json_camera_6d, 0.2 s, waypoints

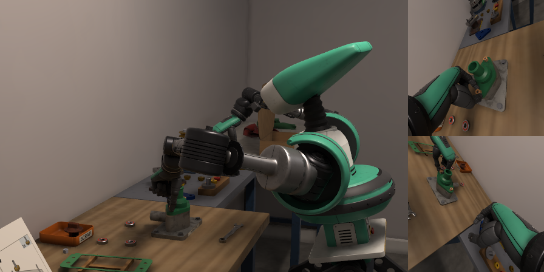R 62 64 1912, -1 99 15, -98 2 -21, 14, tips 15 26 124, 16 67 125, 7 43 74, -10 40 66, -21 39 60. L -96 202 1664, -2 98 17, 32 17 -93, 2, tips 15 -35 124, 17 -59 125, 6 -45 64, -10 -41 57, -22 -41 51. Base. Camera 575, 1 -99 -17
{"right": {"position": [0.062, 0.064, 1.912], "rotation": [0.214, 0.148, -0.966, -0.977, 0.025, -0.213], "gripper": 0.014, "thumb": [0.015, 0.026, 0.124], "index": [0.016, 0.067, 0.125], "middle": [0.007, 0.043, 0.074], "ring": [-0.010, 0.040, 0.066], "little": [-0.021, 0.039, 0.060]}, "left": {"position": [-0.096, 0.202, 1.664], "rotation": [0.946, -0.035, 0.322, 0.323, 0.170, -0.931], "gripper": 0.002, "thumb": [0.015, -0.035, 0.124], "index": [0.017, -0.059, 0.125], "middle": [0.006, -0.045, 0.064], "ring": [-0.010, -0.041, 0.057], "little": [-0.022, -0.041, 0.051]}, "base": [0.000, 0.000, 0.000]}

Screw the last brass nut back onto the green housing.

{"right": {"position": [0.062, 0.064, 1.912], "rotation": [0.214, 0.148, -0.966, -0.977, 0.025, -0.213], "gripper": 0.014, "thumb": [0.014, 0.026, 0.124], "index": [0.015, 0.067, 0.125], "middle": [0.007, 0.043, 0.074], "ring": [-0.010, 0.040, 0.066], "little": [-0.021, 0.040, 0.060]}, "left": {"position": [-0.096, 0.202, 1.664], "rotation": [0.927, -0.043, 0.372, 0.373, 0.168, -0.912], "gripper": 0.003, "thumb": [0.015, -0.034, 0.124], "index": [0.017, -0.061, 0.125], "middle": [0.006, -0.044, 0.064], "ring": [-0.010, -0.041, 0.057], "little": [-0.021, -0.041, 0.052]}, "base": [0.000, 0.000, 0.000]}
